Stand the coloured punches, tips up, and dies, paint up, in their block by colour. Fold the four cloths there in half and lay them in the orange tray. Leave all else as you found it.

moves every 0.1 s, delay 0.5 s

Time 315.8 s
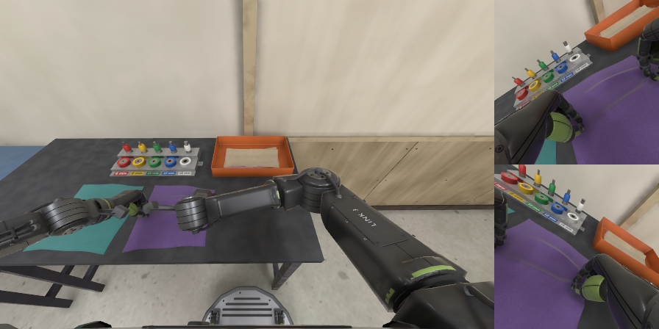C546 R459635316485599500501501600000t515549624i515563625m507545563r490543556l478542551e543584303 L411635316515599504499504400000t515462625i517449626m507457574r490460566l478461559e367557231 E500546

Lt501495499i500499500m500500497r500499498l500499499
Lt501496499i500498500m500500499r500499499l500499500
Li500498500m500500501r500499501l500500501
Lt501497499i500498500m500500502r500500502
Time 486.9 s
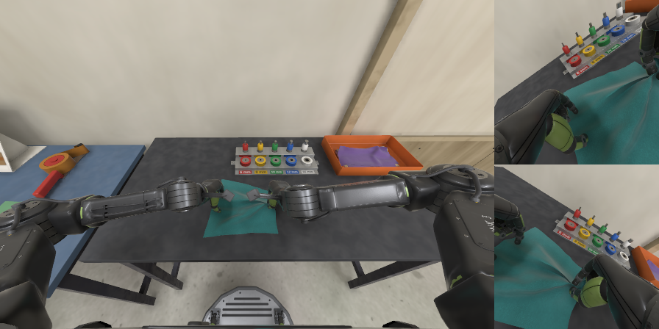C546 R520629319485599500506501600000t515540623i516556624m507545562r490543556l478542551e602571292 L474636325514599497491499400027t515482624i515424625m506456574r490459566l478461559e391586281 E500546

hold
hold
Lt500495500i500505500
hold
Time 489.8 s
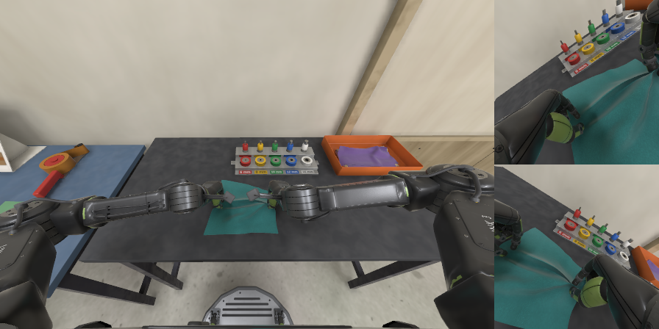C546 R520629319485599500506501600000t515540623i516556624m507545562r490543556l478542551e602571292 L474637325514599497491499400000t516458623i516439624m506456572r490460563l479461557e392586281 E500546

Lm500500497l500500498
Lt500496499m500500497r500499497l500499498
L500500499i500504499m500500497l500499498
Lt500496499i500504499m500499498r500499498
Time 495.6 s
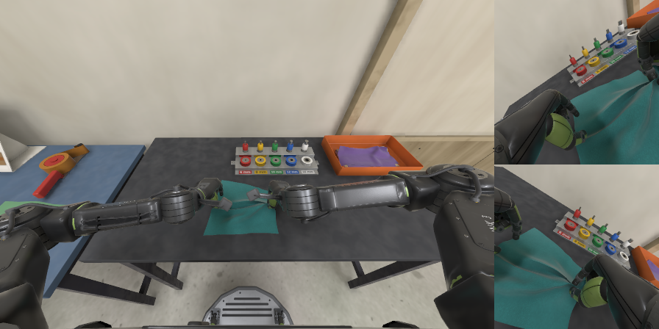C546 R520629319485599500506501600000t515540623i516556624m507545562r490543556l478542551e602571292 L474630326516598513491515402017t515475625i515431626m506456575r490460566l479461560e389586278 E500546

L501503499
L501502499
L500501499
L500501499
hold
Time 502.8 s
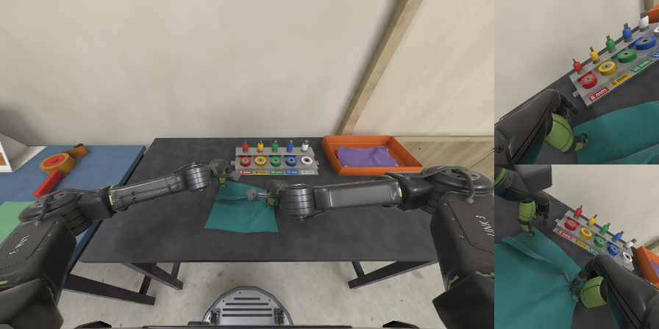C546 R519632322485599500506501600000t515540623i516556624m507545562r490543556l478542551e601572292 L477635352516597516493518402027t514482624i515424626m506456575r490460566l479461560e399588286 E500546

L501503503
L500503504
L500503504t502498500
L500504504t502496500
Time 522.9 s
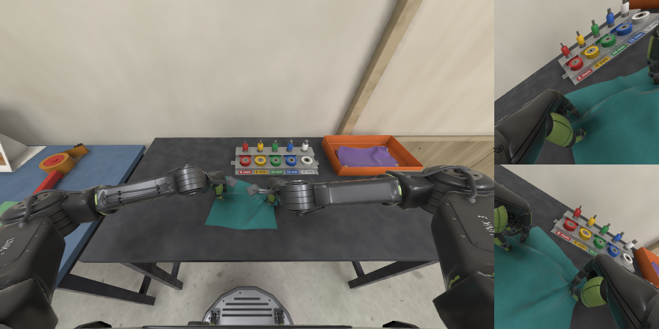C546 R520632325485599500506501600000t516540623i518555624m507545562r490543556l478542551e601572292 L475636335515599495490496401010t515470625i515433626m506457574r490460566l479461560e395585285 E500546

Lt500495500
Lt500495500
Lt500494500
Lt500495500
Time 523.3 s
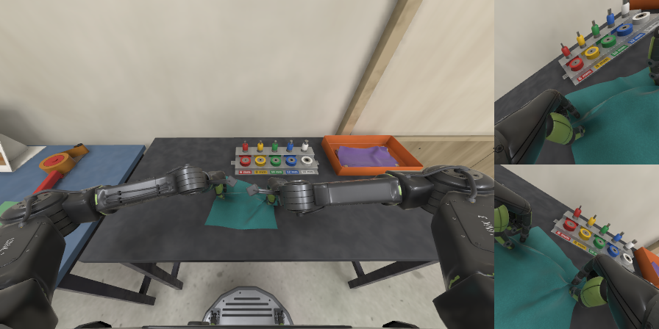C546 R520632325485599500506501600000t516540623i518555624m507545562r490543556l478542551e601572292 L475636335515599495490497401003t515464625i515436626m506457574r490460566l479461560e395585285 E500546

Lt500496500
Lt500498499i501505499
Lt500492497i501512497m500500498r500500498l500499498
Lt501490496i502515496m500500497r500500497l501500497
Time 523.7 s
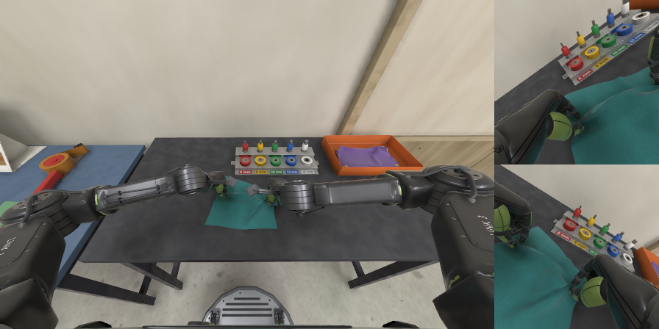C546 R520632325485599500506501600000t516540623i518555624m507545562r490543556l478542551e601572292 L475636335515599495490496401000t515458625i515436626m506457574r490460566l479461560e395585285 E500546

Lm500500497
Lm500500497r500500497l501500497
Lm500500497r500500497
Lm500500497l500500498
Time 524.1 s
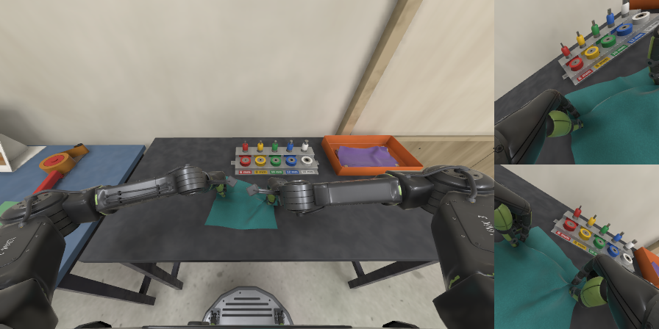C546 R520632325485599500506501600000t516540623i518555624m507545562r490543556l478542551e601572292 L475636335515599495490496401000t515454625i515437626m506457574r490460566l479461560e395585285 E500546

Lm500500497r500500497l500500498
L500500499m500500497l500500498
Lm500500497r500499497l500499498
Lm500500497l500499498
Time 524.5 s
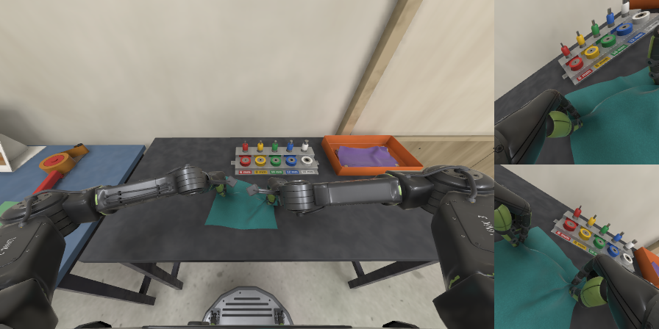C546 R520632325485599500506501600000t516540623i518555624m507545562r490543556l478542551e601572292 L475636335515599495490496401000t515454624i515439625m506456570r490460562l479461556e395585285 E500546

L500501499m500500497r500499498
Lm500499498r500499498l500499498
hold
Lm500499499r500499499l500499499
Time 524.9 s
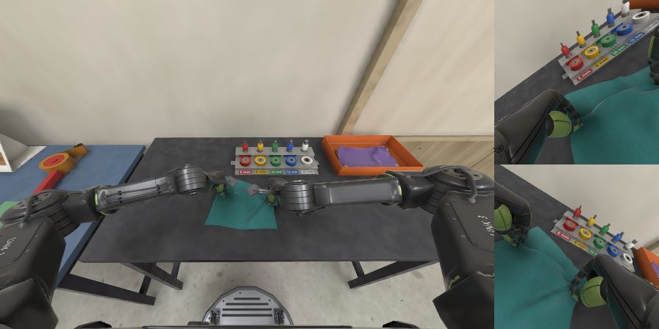C546 R520632325485599500506501600000t516540623i518555624m507545562r490543556l478542551e601572292 L475636335515599495490496401000t515454624i515439625m507456566r490460559l479460553e395585285 E500546

Lr499498499
hold
hold
hold
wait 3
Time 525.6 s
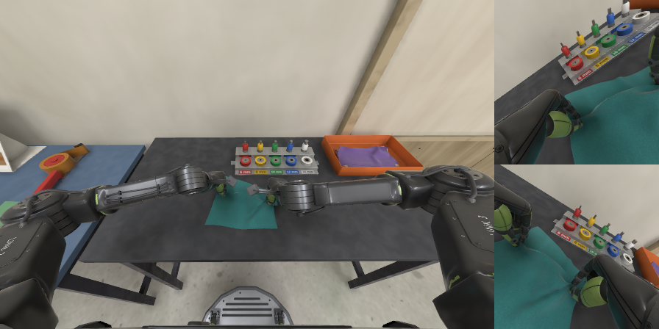C546 R520632325485599500506501600000t516540623i518555624m507545562r490543556l478542551e601572293 L475636336515599495490496401000t515454624i515439625m507455563r490457556l478458551e395585285 E500546

L500500499
L500499499
L500497499
L500495499
L499493498e499493502
L499492497
L500491496
L500492494
L499492492
L499494492
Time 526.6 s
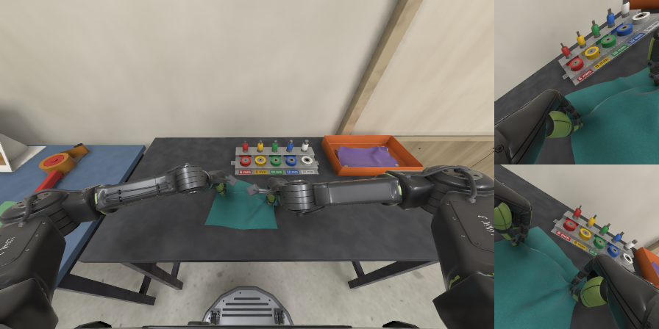C546 R520632325485599500506501600000t516540623i518555624m507545562r490543556l478542551e601572292 L475635335514599494490496401000t515454624i515439625m507455563r490457556l478458551e395583285 E500546

L500495491
L499495490
L499496490
L499498490
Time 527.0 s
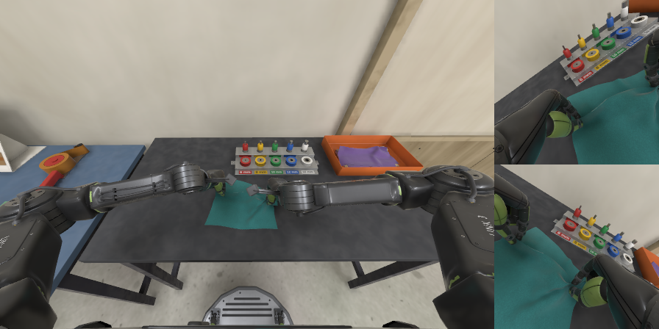C546 R520632325485599500506501600000t516540623i518555624m507545562r490543556l478542551e601572292 L475632333515599494490496401000t515454624i515439625m507455563r490457556l478458551e394582285 E500546

L499499491
L499499493
hold
L500499498
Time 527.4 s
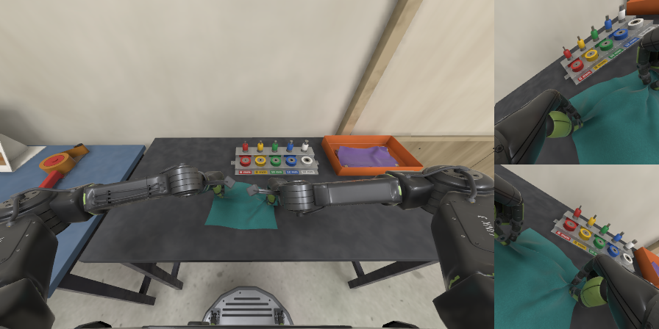C546 R520632325485599500506501600000t516540623i518555624m507545562r490543556l478542551e601572292 L475630330515599495490496401000t515454624i515439625m507455563r490457556l478458551e393582284 E500546

hold
hold
hold
hold
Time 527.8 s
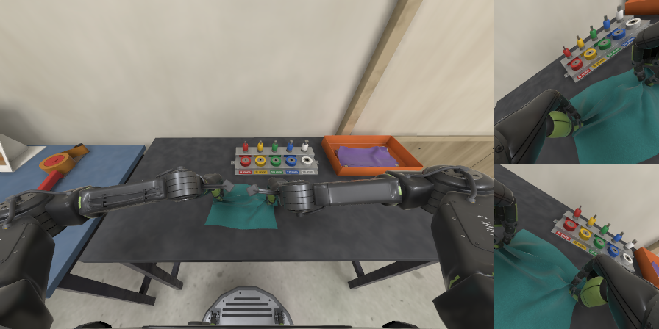C546 R520632325485599500506501600000t516540623i518555624m507545562r490543556l478542551e601572292 L474630327515599494490496401000t515454624i515439625m507455563r490457556l478458551e392582283 E500546

hold
hold
hold
hold
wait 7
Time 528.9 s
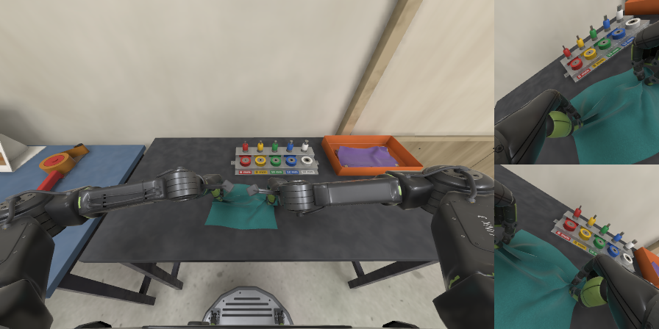C546 R520632325485599500506501600000t516540623i518555624m507545562r490543556l478542551e601572292 L474630327515599494490496401000t515454624i515439625m507455563r490457556l478458551e392582283 E500546

hold
hold
hold
hold
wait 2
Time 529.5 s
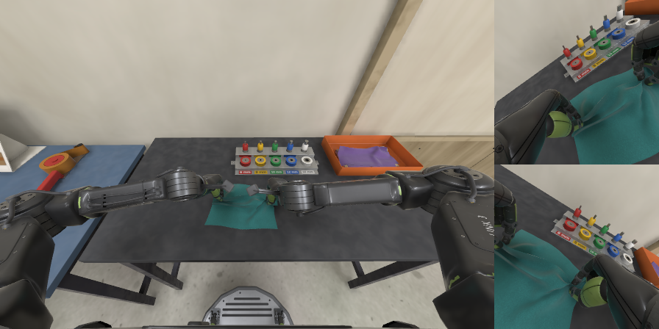C546 R520632325485599500506501600000t516540623i518555624m507545562r490543556l478542551e601572292 L474630327515599494490496401000t516454624i515439625m507455563r490457556l478458551e392582283 E500546

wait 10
L500500499i502510497
L500501500t500501499i501504498m500501503r500502502l500501501
L500502500501499500500t500515501i500495500m500501504r500502506l501502506
L501501500t499521500i499490500m500500507r501503508l501502505
L501500500t499522500i499489501m500500505r500501508l501501507
Lt499513499
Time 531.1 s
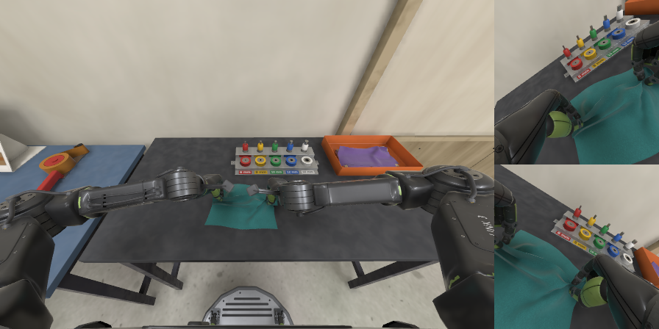C546 R520632325485599500506501600000t516540623i518555624m507545562r490543556l478542551e601572292 L474630327515599494490496401000t516454624i516439625m507455563r490457556l478458551e392582283 E500546

L500499500501500500500m499500502r500500502l500501502
L500498500t500501500m499500502r500500501l500500501
L500497499501499500500m500500502
L499495499m500500502
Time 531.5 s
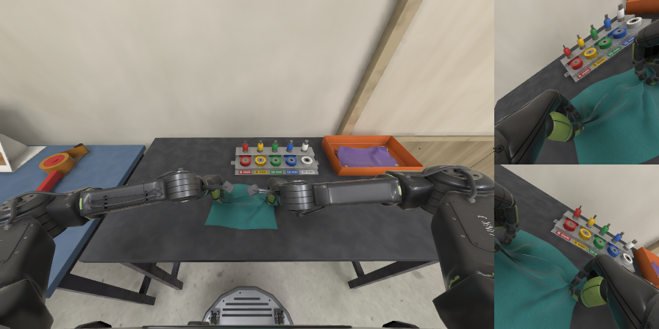C546 R520632325485599500506501600000t516540623i518555624m507545562r490543556l478542551e601572292 L474631327515599495491497400009t515469625i515433625m507456568r490460562l479461556e392583283 E500546

L499494499m500500502
L498494498501500500500m500500502
L499494498
L500495498501499500500m500500501
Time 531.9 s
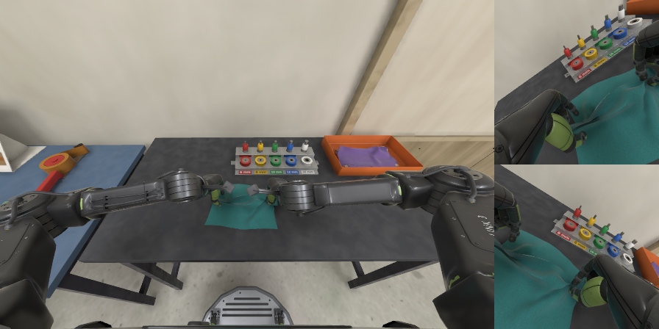C546 R520632325485599500506501600000t516540623i518555624m507545562r490543556l478542551e601572292 L474631328515599496491497400020t515478624i515429626m506456571r490460566l478461559e392583283 E500546

L500496498
hold
hold
hold
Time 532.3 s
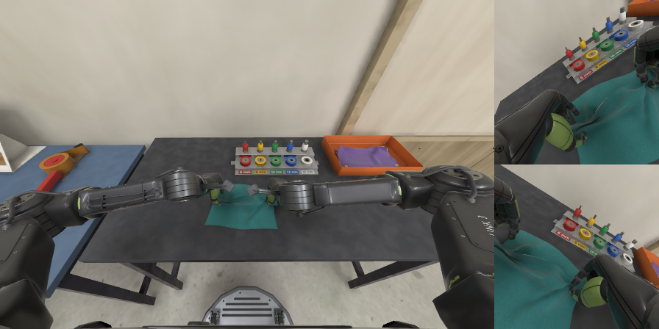C546 R520632325485599500506501600000t516540623i518555624m507545562r490543556l478542551e601572292 L474629327515599497492499400020t515477624i515429626m506456573r490460566l478461559e391582282 E500546

L501501499t500499500i500502500
L501503498
L501506497500499500500
L501508496501499500500
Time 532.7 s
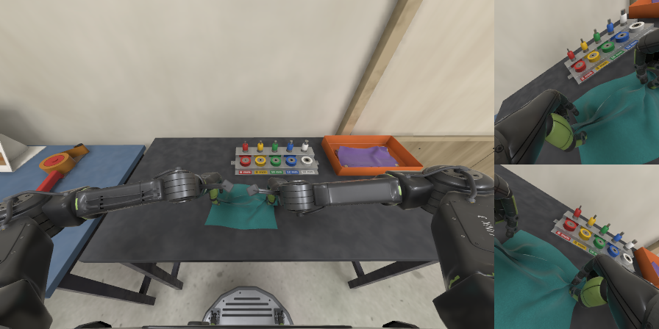C546 R520632325485599500506501600000t516540623i518555624m507545562r490543556l478542551e601572292 L474628327515599498492499400020t515477624i515429626m506456574r490460566l478461559e391582282 E500546

L501508496501499500500
L501508497
L500508498
L500508499
L500506499
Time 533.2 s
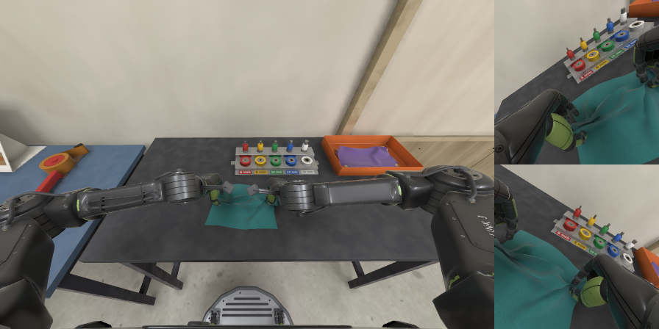C546 R520632325485599500506501600000t516540623i518555624m507545562r490543556l478542551e601572292 L474630327515599498493499400018t515476624i515430626m506456574r490460566l478461559e392583282 E500546

L501504498
L501503498
L500502499
hold
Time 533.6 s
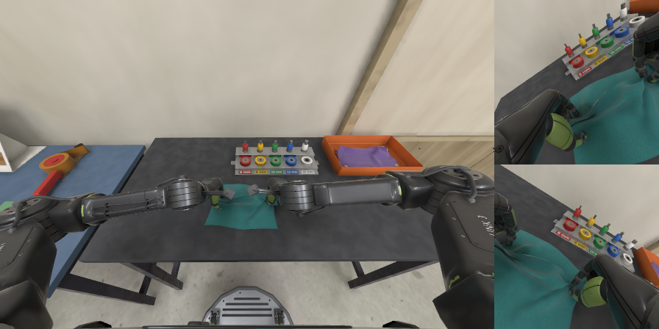C546 R520632325485599500506501600000t516540623i518555624m507545562r490543556l478542551e601572292 L474634326515599499494500400018t515476624i515430626m506456574r490460566l478461559e392586281 E500546

hold
hold
Lt500496500i500506499
Li500506500
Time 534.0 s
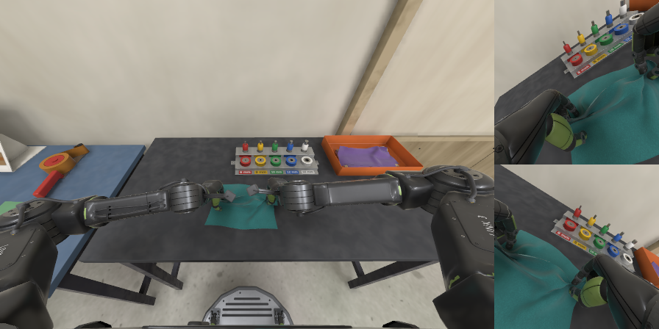C546 R520632325485599500506501600000t516540623i518555624m507545562r490543556l478542551e601572292 L474637326515599499494500400018t515476624i515430626m506456574r490460566l478461559e392587281 E500546

Lt500496500
Lt500496500i500505500
Lt500496500i500507499
Lt500496500
Lt500496500i501506500
Lt500496500
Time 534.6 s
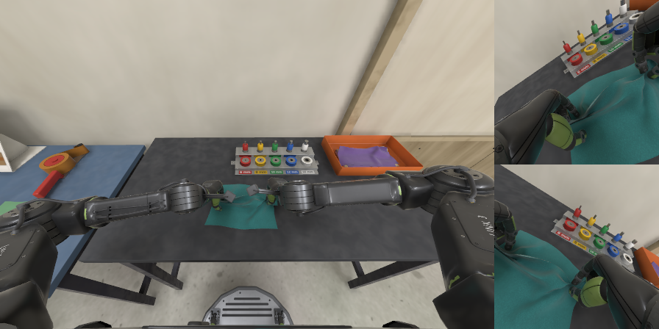C546 R520632325485599500506501600000t516540623i518555624m507545562r490543556l478542551e601572292 L474637326515599499494500400012t515473624i515435626m506456574r490460566l478461559e392587281 E500546

Lt500496500i501504500
Lt500496500i501506500
Lt500496500i501506500
Lt500496500i501507499
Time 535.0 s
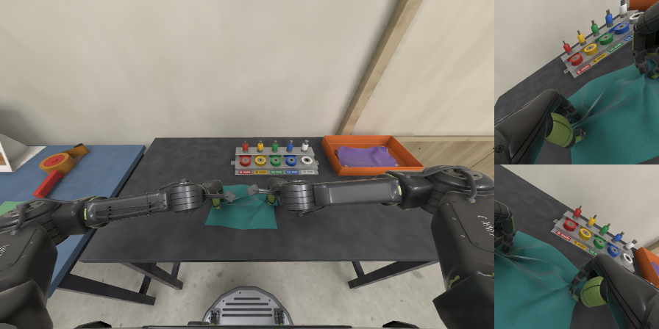C546 R520632325485599500506501600000t516540623i518555624m507545562r490543556l478542551e601572292 L474637326515599499494500400006t515469624i516441625m506456574r490460566l478461559e392587281 E500546

Lt500495500i501508498
Lt500494500
Lt500494499
hold
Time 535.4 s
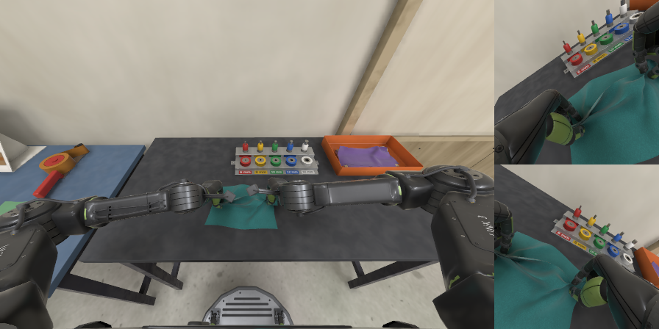C546 R520632325485599500506501600000t516540623i518555624m507545562r490543556l478542551e601572292 L474637326515599499494500400000t515465624i516444626m506456574r490460566l478461559e392586281 E500546

Lt501490496i502511496m500500498r500500498l500500498
Lt501487496i502515495m500500497r500500497l501500497
Lt501487496m500500497
Lm500500497r500500497l501499497
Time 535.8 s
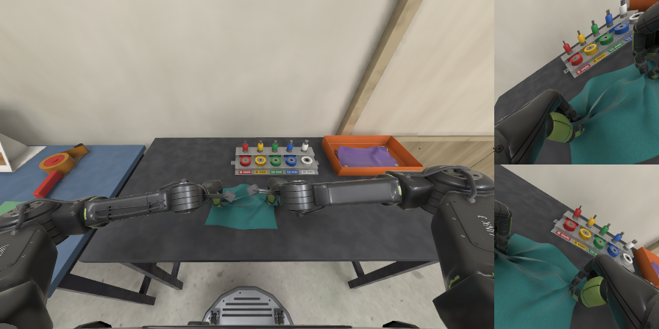C546 R520632325485599500506501600000t516540623i518555624m507545562r490543556l478542551e601572292 L474636326515599499494500400000t515463625i517447626m506456574r490460566l478461559e392586281 E500546

L500500498m500500497r500500497
Lm500500497l500500498
Lm500500497r500500497l500500498
L500500498m500500497l500500498
Lm500500497r500499497l500499498
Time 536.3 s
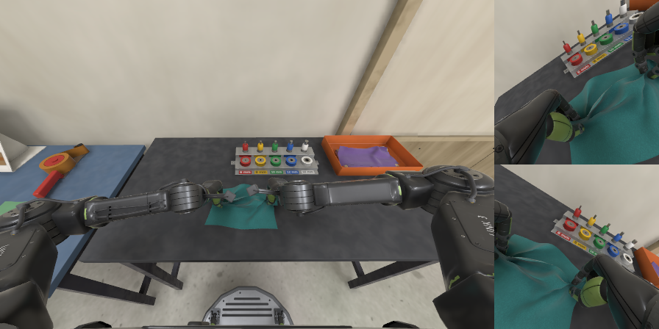C546 R520632325485599500506501600000t516540623i518555624m507545562r490543556l478542551e601572292 L474637326515599499494500400000t515463625i516447626m506456571r490460563l479461556e392586281 E500546

L500500497m500500497l500499498
Lr500499498
Lm500499498r500499498l500499499
Ll500499499
